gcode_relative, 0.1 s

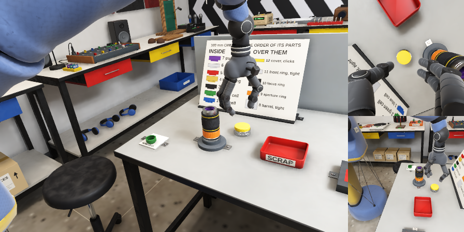R 711 -590 112, 0 1 -100, -61 79 1, 60, tips 0 -42 176, 15 41 178, -15 41 178. Camera -87 -674 468, 83 35 -43, 33 -93 -12

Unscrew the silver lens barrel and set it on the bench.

G91 G1 X-3.8 Y3.9 Z8.2 A-0.1 B0.0 C-9.9 S60.3
